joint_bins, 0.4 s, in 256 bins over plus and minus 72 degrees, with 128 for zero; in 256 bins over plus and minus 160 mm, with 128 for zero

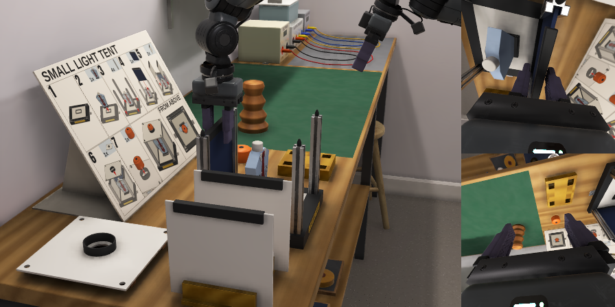R joints -18 14 -14 136 27 -94 -7, 366 -233 268, 37 1 -93, 0 100 1, 94. L joints 82 4 -129 42 -56 21 48, 617 150 176, 0 0 -100, 100 0 0, 30. Torso joints 726. Base. Camera 233 1291 606, 28 -89 -36, -96 -30 -1

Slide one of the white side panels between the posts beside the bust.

128 128 128 128 128 128 128 255 139 135 131 145 123 126 122 82 128 128 128 128
